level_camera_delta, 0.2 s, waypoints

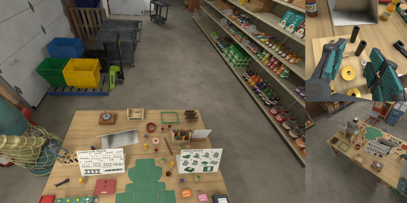R -810 1419 478, 73 60 -32, -40 0 -92, 47. Base. Camera 1518, 4 75 66, 100 -6 0

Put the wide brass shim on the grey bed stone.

R500517501 B500500500
